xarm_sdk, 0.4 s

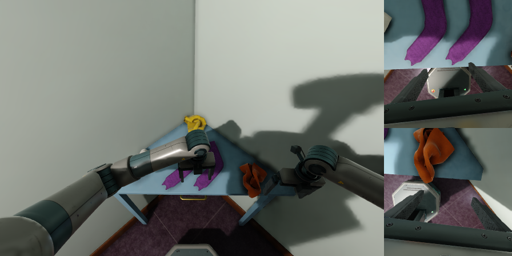R 374 -372 920, 0 0 -100, -9 -100 0, 128. L 445 -19 909, 0 1 -100, 9 -100 -1, 109. Base. Head 0 49. Camera 132 -3 1598, 66 0 -75, 0 -100 0
right.set_servo_cartesian([373.9, -372.3, 919.5, -179.8, 0.3, -5.1])
right.set_gripper_position(850)
left.set_servo_cartesian([445.2, -19.2, 909.3, -179.7, 0.1, 5.3])
left.set_gripper_position(723)
base.move(0.0, 0.0, 0.0)
head.move(0.0, 48.6)

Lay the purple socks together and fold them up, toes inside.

right.set_servo_cartesian([435.5, -333.8, 931.2, -180.1, -0.2, -21.4])
right.set_gripper_position(664)
left.set_servo_cartesian([456.0, -32.0, 884.2, -180.0, 0.3, 22.0])
left.set_gripper_position(570)
base.move(0.0, -0.1, 0.0)
